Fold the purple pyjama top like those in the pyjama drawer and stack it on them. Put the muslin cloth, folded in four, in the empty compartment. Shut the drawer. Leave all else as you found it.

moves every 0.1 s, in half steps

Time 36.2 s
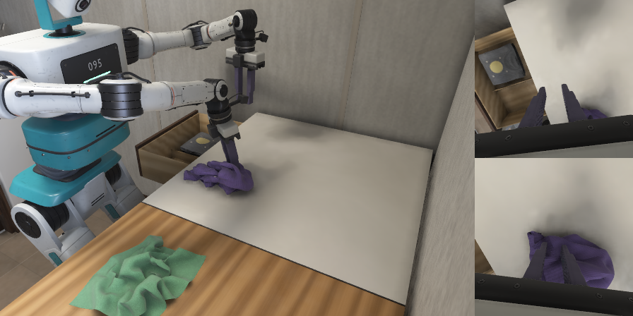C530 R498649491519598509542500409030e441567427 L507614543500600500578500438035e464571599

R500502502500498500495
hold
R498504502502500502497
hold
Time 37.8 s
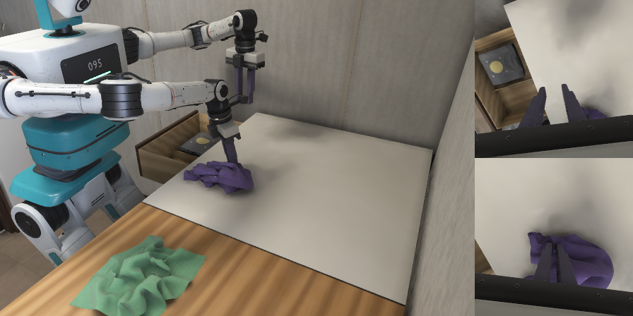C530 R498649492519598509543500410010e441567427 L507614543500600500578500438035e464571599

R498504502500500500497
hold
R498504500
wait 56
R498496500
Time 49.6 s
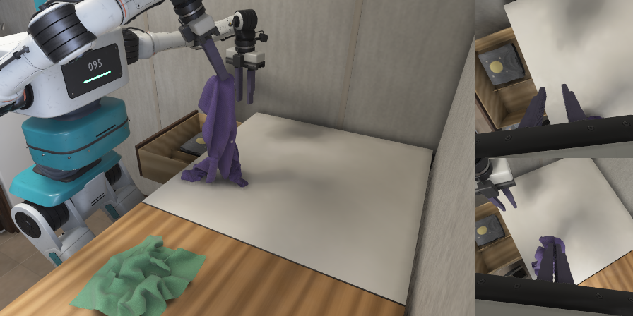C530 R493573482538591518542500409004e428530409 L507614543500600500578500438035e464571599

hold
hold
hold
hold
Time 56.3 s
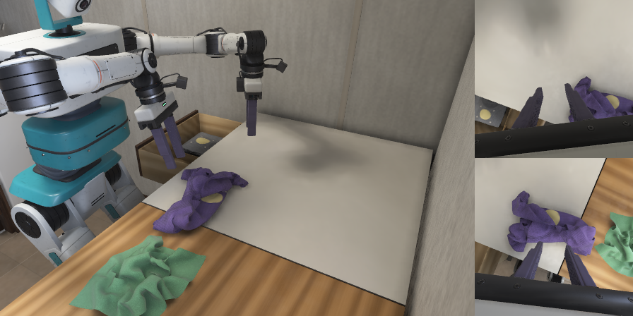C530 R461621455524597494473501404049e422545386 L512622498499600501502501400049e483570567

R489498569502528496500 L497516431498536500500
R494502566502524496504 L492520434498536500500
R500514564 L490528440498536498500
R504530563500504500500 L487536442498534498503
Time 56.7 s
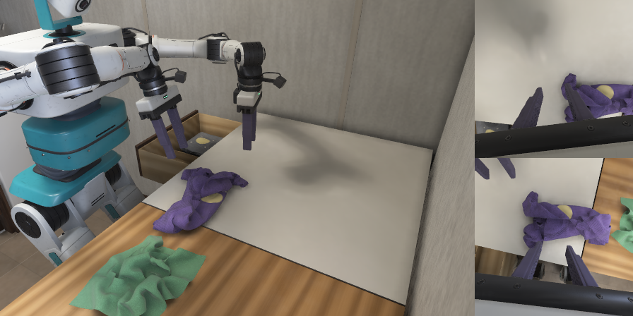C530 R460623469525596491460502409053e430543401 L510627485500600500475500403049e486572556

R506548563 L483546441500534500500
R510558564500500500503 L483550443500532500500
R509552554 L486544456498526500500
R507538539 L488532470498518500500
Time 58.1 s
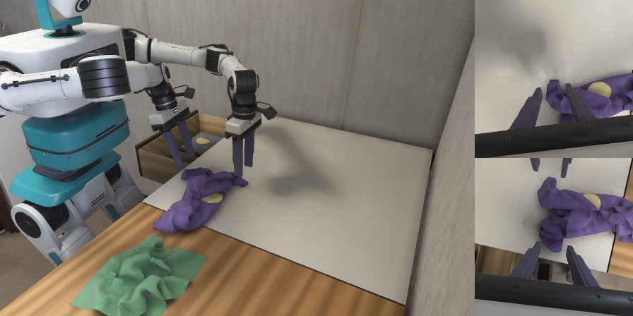C530 R462639483524597491459502409056e439552417 L506641473500600500452499412052e486579545

R498538498 L502534498
R498538498500500500503 L500536498502500498500
R498538500 L500536500
R500538498 L500534500
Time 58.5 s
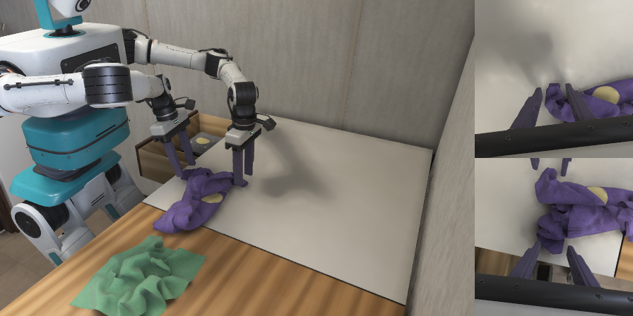C530 R462648483524597491459502409059e439557418 L506649472500600501452501412052e485582544

R500530500 L502526500
R500520500 L500518498
R498510500 L500510500
hold
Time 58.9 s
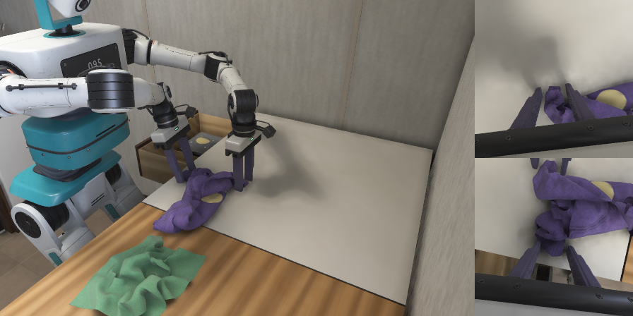C530 R462652483524597491459502409059e440559419 L506653472500600501452501412052e485584544

hold
R500504500502498500491 L500502500500500500492
hold
R500504498500500500500
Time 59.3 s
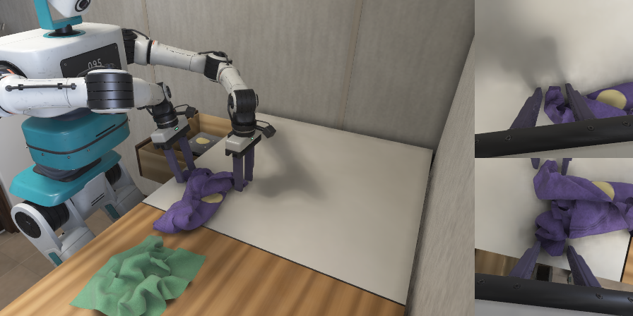C530 R462652483524597492460503408058e440559418 L506653472500600500452500412052e485584544

hold
hold
hold
R503504504504500499491 L502502502500500500493
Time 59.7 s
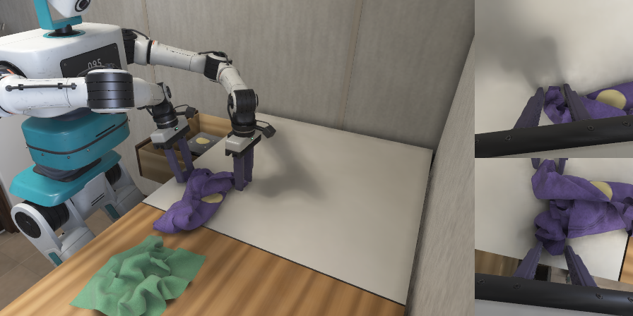C530 R461652482524597491460501408050e440559419 L506653472500600500452500412044e485584544

hold
R503504506
hold
R503504506502500498490 L502502500500500500493
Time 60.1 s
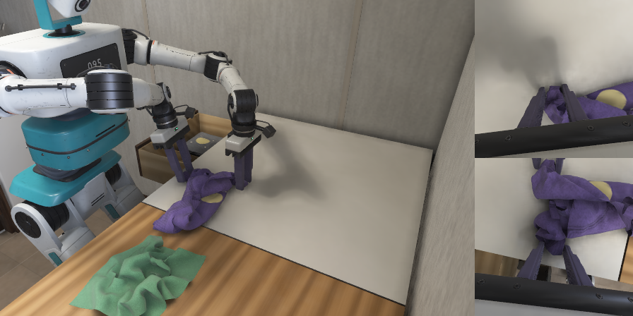C530 R461652482524597491460501409033e440559418 L506653472500600500452500412030e485584544

hold
hold
L500502500
R503504504502500498492 L500502500500500500493
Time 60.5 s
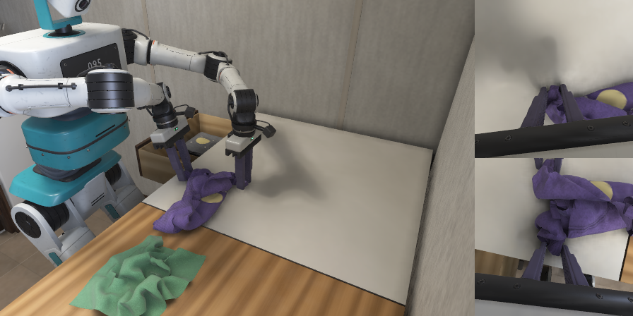C530 R461652482524597491459501409026e440559419 L506653472500600500452500412023e485584544

hold
R503504504 L500502500500500500497
hold
R503502504504500501490 L500502500500500500495
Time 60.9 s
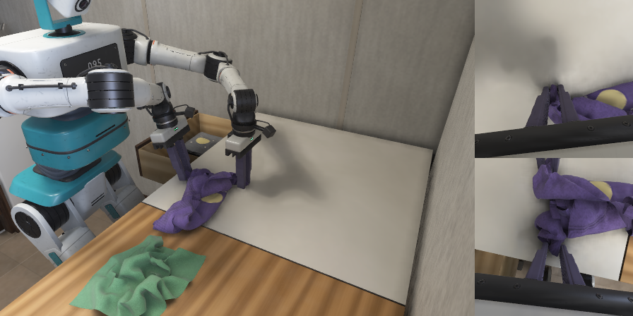C530 R461652482524597490459501409018e440559419 L506653472500600500452500412014e485584544

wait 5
R500500500500500500500 L500500500
hold
hold
hold
hold
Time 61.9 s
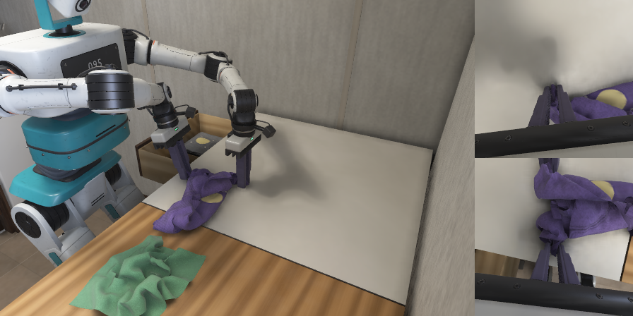C530 R462652482524597492459502409016e440559418 L506653472500600500452500412015e485584544

R500500500500500500492 L500500500500500500493
R500500500500500500492 L500500500500500500493
R500500500500500500492 L500500500500500500493
L500500500500500500495
hold
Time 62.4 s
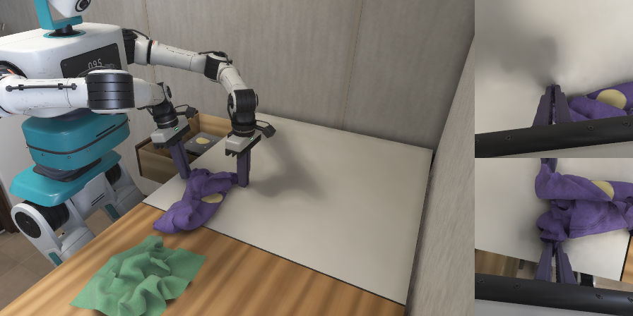C530 R462652482524597492459502409006e440559418 L506653472500600500452500412006e485584544

R500500500500500500495
hold
hold
hold
L500502500500500500490
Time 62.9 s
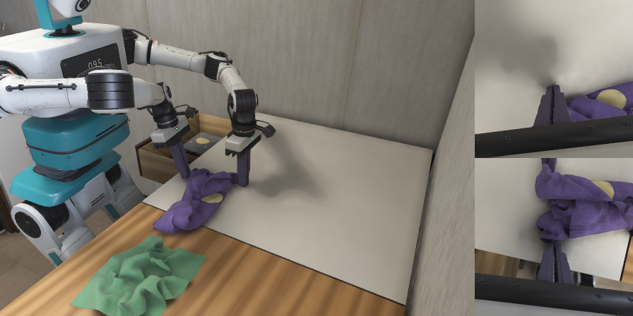C530 R462652482524597492459502409004e440559418 L506653472500600500452500412004e485584544

hold
hold
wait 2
R499486494498494500500 L504486502498494500500
R498470486496488501500 L505470507498488498500
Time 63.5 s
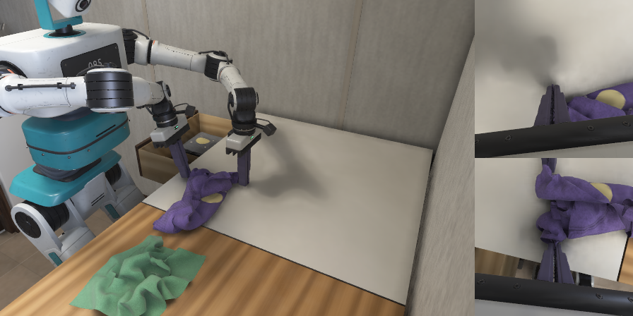C530 R461650481524597491462501407004e440559418 L507651473501600499454500411003e485584545

R497452479494482501500 L507450511496480498500
R497442473492476501500 L510438515497476496500
R498436469490474503500 L512432516497474496500
R498436469490474503500 L512434518496472498500
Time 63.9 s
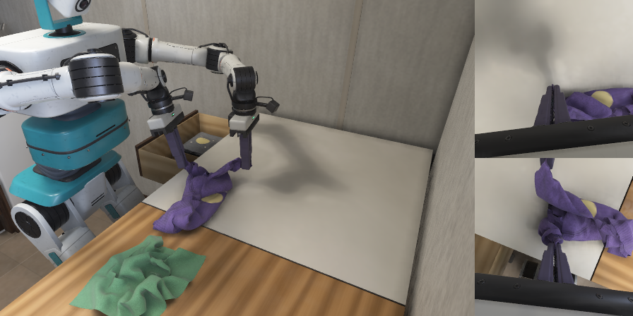C530 R461637476525596490479495402004e437550412 L509638476504600497471498404003e486579550

R500436470490474503500 L512434518496472498500
R502436470490474503500 L514434520495472495500
R502436468488474502500 L514436520495474495500
R502438468490476501500 L513436522497474496500
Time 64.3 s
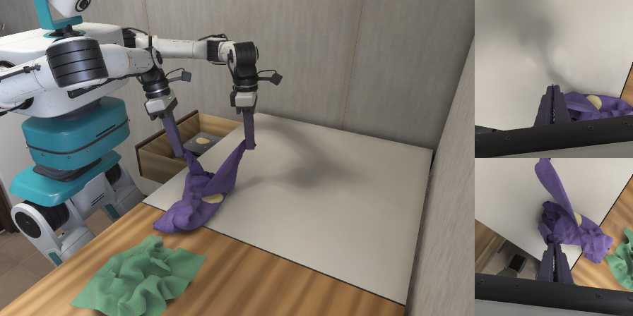C530 R461623469526596487499487401004e433542406 L511624480508599494491495401003e486573555

R504438468490476501500 L513436522496472498500
R504438466490474503500 L513436522496472498500
R504438466490474503500 L515438522494472497500
R506438467490474503500 L515438524493472495500
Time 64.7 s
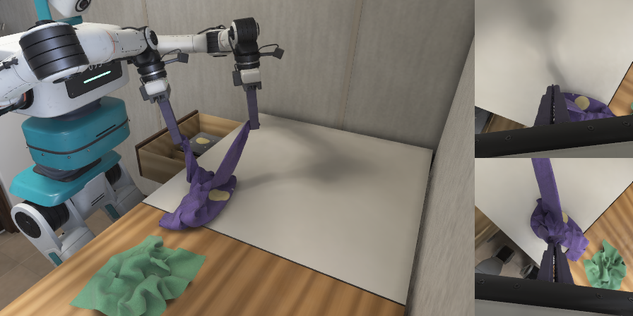C530 R462610462527595486518480404004e427536400 L515610485512599492512491401003e485567558

R506440467488474502500 L515438526490470497500e492470529
R508440467488474502500e472472480 L513438526488470496500e490460533
R509440465488472500500 L513438528488470496500e490462531
R511438465488474500500 L510438530488470496500
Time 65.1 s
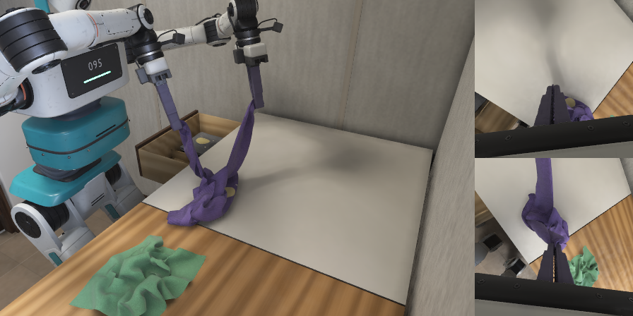C530 R464596454529594483537472411004e421530395 L517596491518598487534482408003e483560565

R511442465488474502500 L510442532488470496500
R515440464490474503500 L512442534488470496500
R515440462490474503500 L512442536488470498500
R515442462488474500500 L510440536488470496500e482466532
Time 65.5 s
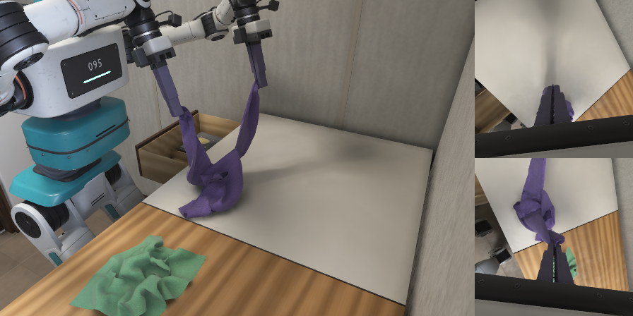C530 R467583446531593482554467423004e416527391 L520583498523596483553473420003e481556571

R517442462488472500500 L509440537488470496500e480464534
R517442462488472502500 L509442539488470496500
R519442462488474502500 L509444541488470496500
R519442460488474500500 L509444543488470496500e480478528
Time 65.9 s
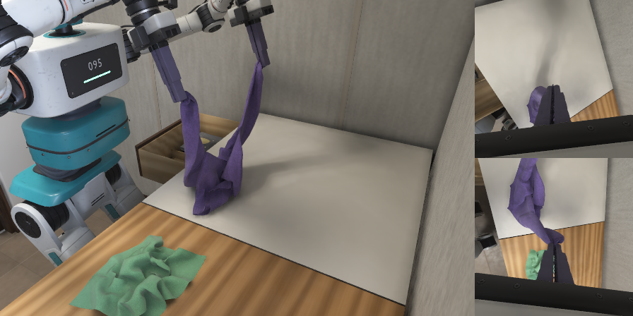C530 R471570438534592480569461438004e412525388 L522570507530593480568464436003e477550577

R519442460490474501500e470476494 L509442543488470496500e476470529
R519446462490474501500e470472498 L509444541488470496500e479474523
R518454470490478501500 L508456535490476499500
R515468478492484501500 L507470527494484499500
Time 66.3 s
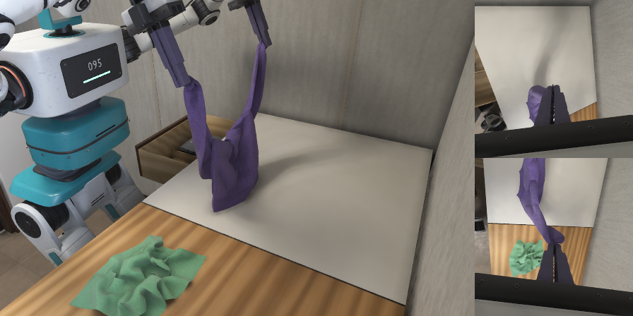C530 R474560430536591480578458454004e407521387 L523560516536591479578459454003e473545583

R508484487 L504484515498490500500
hold
L500500500500500498500
hold
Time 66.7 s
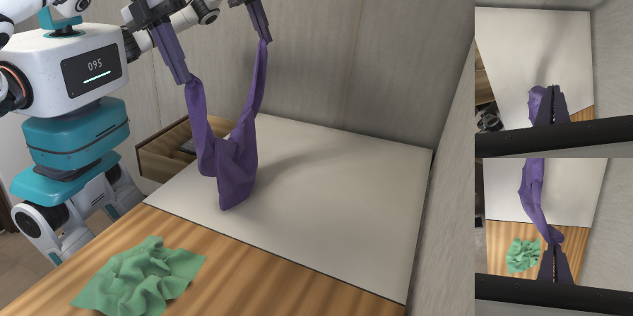C530 R475558429537591480579458456004e406521387 L523558517537591480579458456003e472544583

L500500500
R500500500500498500500
hold
hold
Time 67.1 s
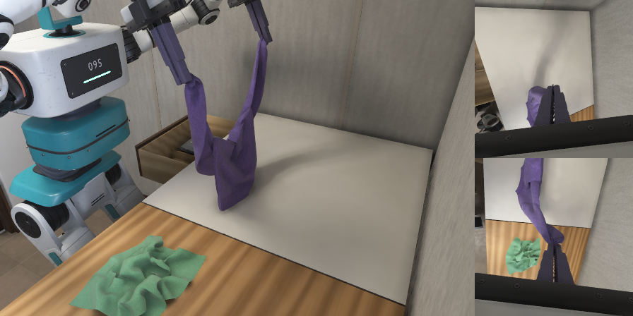C530 R475558429537591480579458456004e406521387 L523558517537591480579458456003e472544583

hold
hold
hold
hold
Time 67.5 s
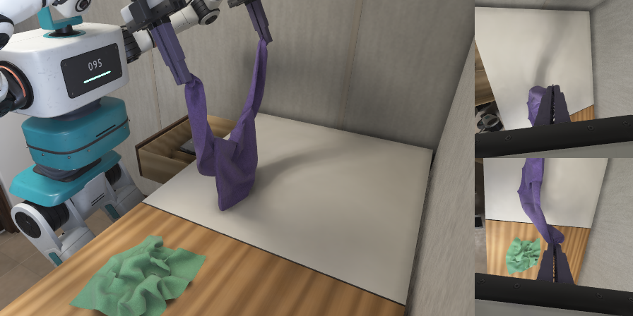C530 R475558429537591480579458456004e406521387 L523558517537591480579458456003e472544583

hold
hold
hold
hold
hold
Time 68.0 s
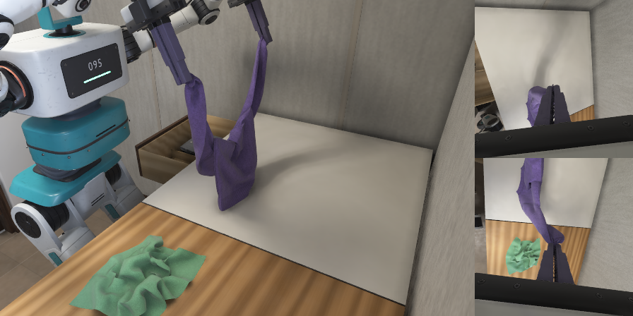C530 R475558429537591480579458456004e406521387 L523558517537591480579458456003e472544583

hold
hold
hold
hold
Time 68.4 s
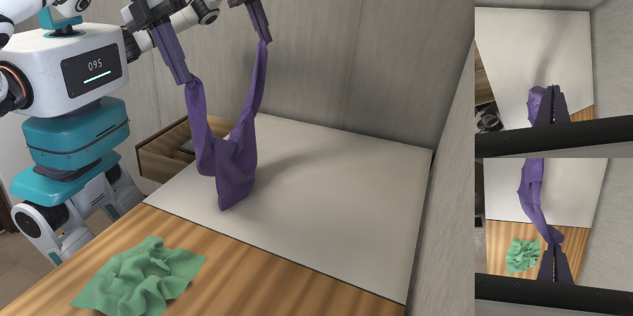C530 R475558429537591480579458456004e406521387 L523558517537591480579458456003e472544583

hold
hold
R501500490 L507500505
R501500480 L517500508
R498500466 L526500513
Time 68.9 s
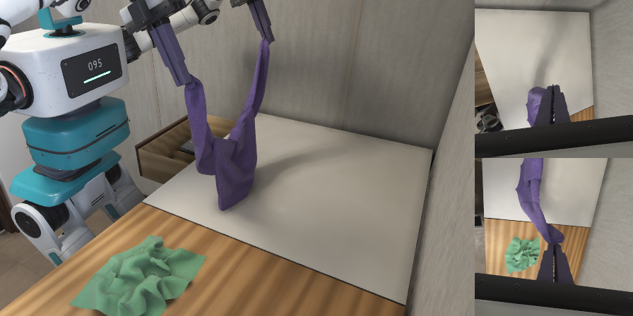C530 R475558426537591480579458456004e405521385 L526558518537591480579458456003e472544583

R500500456 L532500516
R500500452 L536500519
R500500454 L538500519
R500498454 L538500519
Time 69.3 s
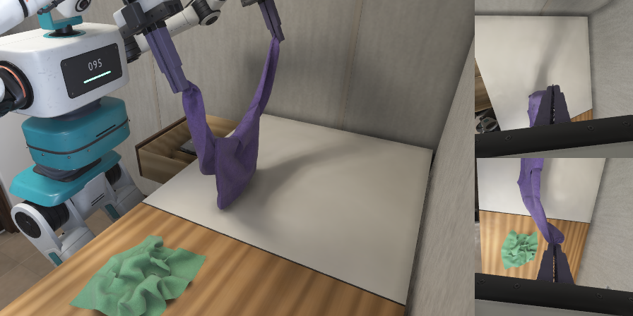C530 R475558416537591480579458456004e402524380 L534558522537591480579458456003e473545582

R500498452498500500500 L536500519
R498500451 L536498519
R498500453 L536498519
R500498454 L536500517
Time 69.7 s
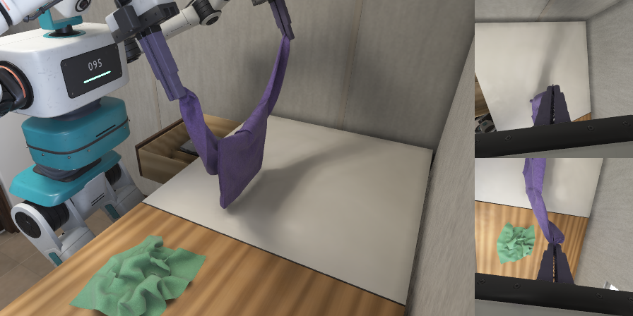C530 R475558406537591480579458456004e398527375 L542558526537591480579458456003e474544580

R500498454 L536500517
R501500462 L528500516
R499500474 L519498510
R500500488 L511498505
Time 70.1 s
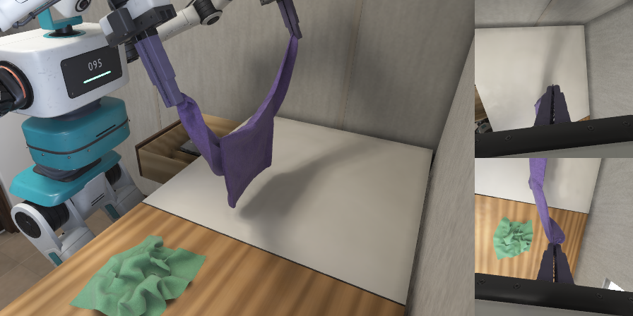C530 R475558398537591480579458456004e395529372 L547558529537591480579458456003e475544578

L504500502
R500500500
hold
L500500500498500502500
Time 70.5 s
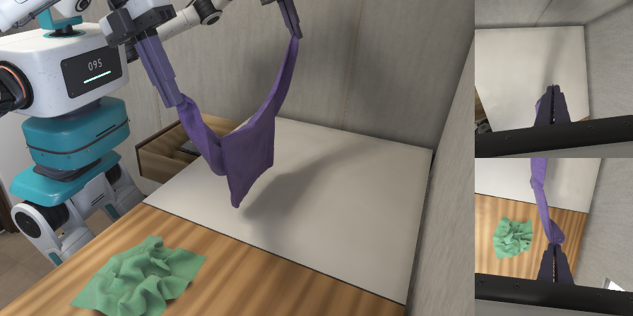C530 R475558398537591479579458456004e395529372 L547558529537591480579458456003e475544578

hold
hold
hold
hold
